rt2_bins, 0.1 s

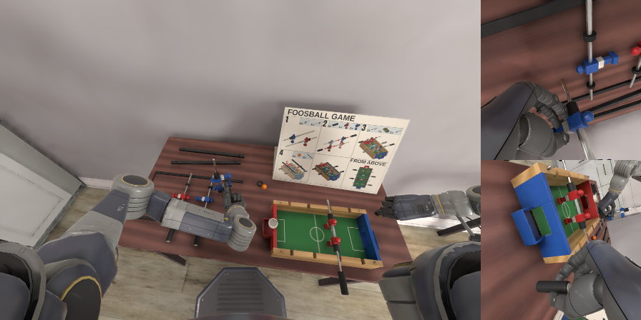R 354 -523 69, 43 10 -90, -22 98 0, 6, tips 15 31 124, 16 60 126, 7 44 64, -10 42 57, -21 39 53. L 443 56 84, 97 26 2, -4 8 100, 6, tips 9 -34 124, 25 -55 125, 5 -54 123, -10 -42 57, -21 -38 54. Base. Head 0 53. Camera 107 -2 702, 60 0 -80, 0 -100 0

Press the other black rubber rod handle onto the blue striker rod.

0 128 128 128 128 128 128 255 128 128 128 128 128 128 128 128 128 128 128 128 128 128 128 128 128 128 128 128 128 255 128 128 128 128 128 128 128 128 128 128 128 128 128 128 128 128 128 128 128 128
